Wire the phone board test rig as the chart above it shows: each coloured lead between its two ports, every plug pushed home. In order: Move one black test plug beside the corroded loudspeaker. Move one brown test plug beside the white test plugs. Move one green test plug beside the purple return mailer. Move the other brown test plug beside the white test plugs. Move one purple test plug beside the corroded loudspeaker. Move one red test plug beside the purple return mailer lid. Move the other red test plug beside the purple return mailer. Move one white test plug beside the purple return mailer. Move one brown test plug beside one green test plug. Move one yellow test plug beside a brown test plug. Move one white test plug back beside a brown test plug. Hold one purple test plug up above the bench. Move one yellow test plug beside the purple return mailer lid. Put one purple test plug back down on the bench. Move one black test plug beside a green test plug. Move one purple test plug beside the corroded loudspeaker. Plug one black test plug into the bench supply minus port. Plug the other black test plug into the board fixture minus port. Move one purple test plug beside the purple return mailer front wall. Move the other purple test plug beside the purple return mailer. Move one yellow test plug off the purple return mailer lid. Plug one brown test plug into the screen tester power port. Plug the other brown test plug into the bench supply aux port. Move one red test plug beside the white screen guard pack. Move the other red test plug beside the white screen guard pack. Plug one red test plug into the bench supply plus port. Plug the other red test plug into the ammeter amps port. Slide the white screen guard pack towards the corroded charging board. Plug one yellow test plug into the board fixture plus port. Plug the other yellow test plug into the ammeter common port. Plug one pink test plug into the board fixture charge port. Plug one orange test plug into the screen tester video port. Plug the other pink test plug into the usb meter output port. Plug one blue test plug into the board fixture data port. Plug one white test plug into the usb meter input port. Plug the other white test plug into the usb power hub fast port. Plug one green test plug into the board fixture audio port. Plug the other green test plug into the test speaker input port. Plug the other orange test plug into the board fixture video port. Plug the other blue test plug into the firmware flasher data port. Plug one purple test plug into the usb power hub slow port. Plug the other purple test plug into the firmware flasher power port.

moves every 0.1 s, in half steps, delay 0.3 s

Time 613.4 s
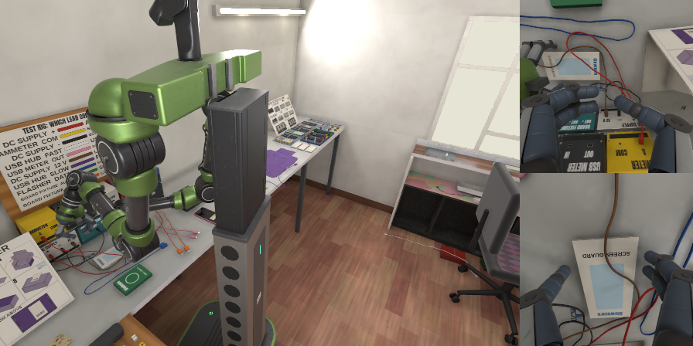C530 R352736485499600498581499442104t500439645i512560646m488560647e448671503 L328698455500600500432500427020t500519629i512482631m488482631e406669418

R502410500
R502412498
R502422498
R502436498
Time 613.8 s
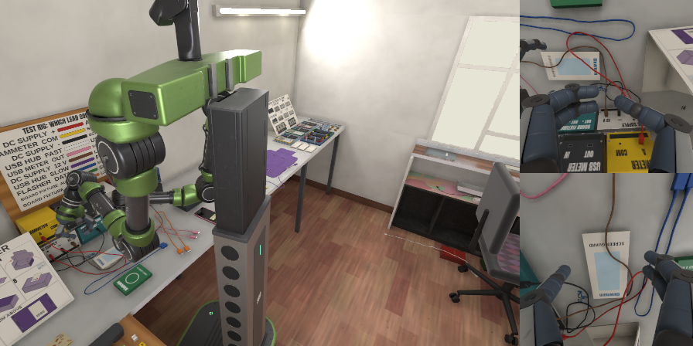C530 R352723485499600498581500442104t500439645i512560646m488560647e449671503 L328698455500600500432500427020t500519629i512482631m488482631e406669418

R502458500
hold
hold
hold
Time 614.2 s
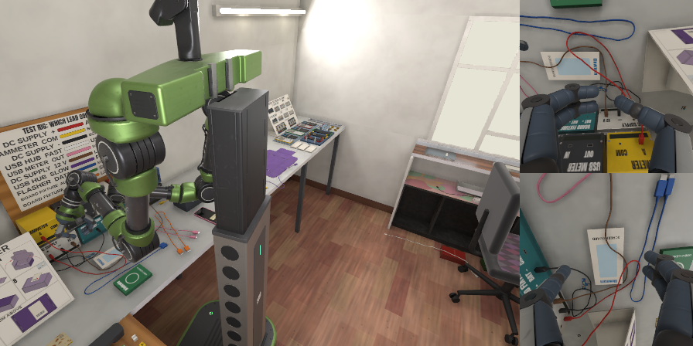C530 R352711485499600498581500442104t500439645i512560646m488560647e447671503 L328698455500600500432500427020t500519629i512482631m488482631e406669418

hold
R512506500500510500500 L503480494
R526514499502520500500 L504456488
R550526500502538500500 L503422476
R570538501502552500500 L503400460
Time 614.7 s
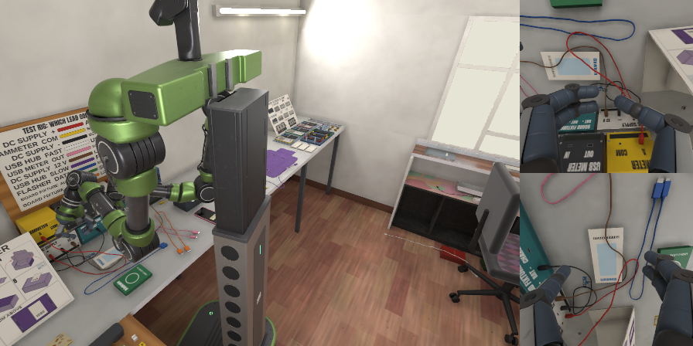C530 R352709485499600498581499442104t500439645i512560646m488560647e447671502 L328698455500600500432500427020t500519629i512482631m488482631e406669418

R589548501502568500500 L505402426
R598556503502578498500 L506424392
R598554503502578498500 L509472366
R590550504500572498500 L508518362
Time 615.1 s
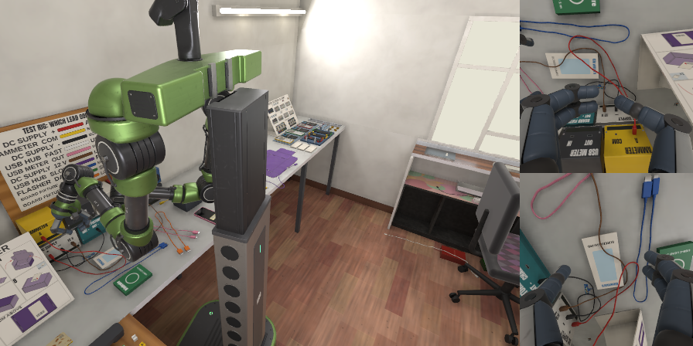C530 R358713485499600499570500429104t500439645i512560646m488560647e451672503 L328688452500600500432500427020t500519629i512482631m488482631e404669419

R572538503500556498500 L509566386
R552528503500542498500 L506594420
R530516502 L506594452
R514508502500512498500 L503576474
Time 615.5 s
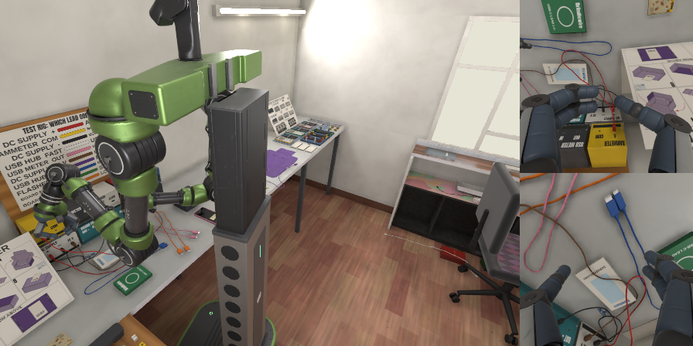C530 R373722485499600500535500406104t500439645i512560646m488560647e458672506 L329681433500600500432500427020t500519629i512482631m488482631e407670413

L504546486
L503522494
hold
hold
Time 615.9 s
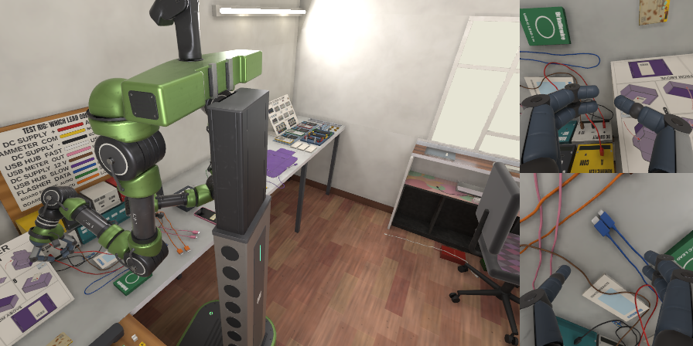C530 R380725486500600500517500401104t500439645i512560646m488560647e460672507 L330693422501600500432500427020t500519629i512482631m488482631e416672407

hold
R502498500
R502490500e500492500 L502490500e500492500
R502476500e500476500 L502474500e500476500
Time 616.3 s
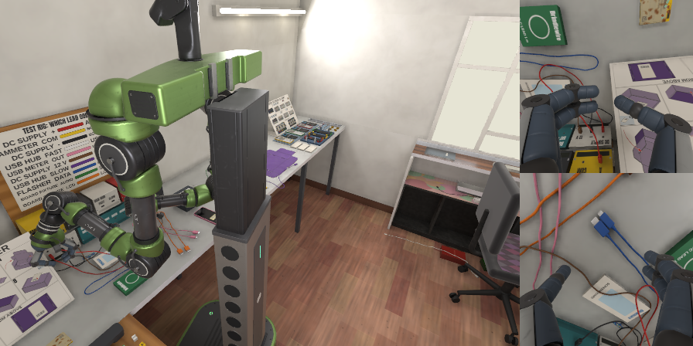C530 R380725486500600500516500401104t500439645i512560646m488560647e460672506 L330698421500600500432500427020t500519629i512482631m488482631e417672406

R502456500e500460500 L502456500e500458500
R502440500e500448500 L502438500e496448501
R502434500e500444500 L502434500e496444501
R502436500e500444500 L502434500e496444501
R502440500e500444500 L502440500e498444500
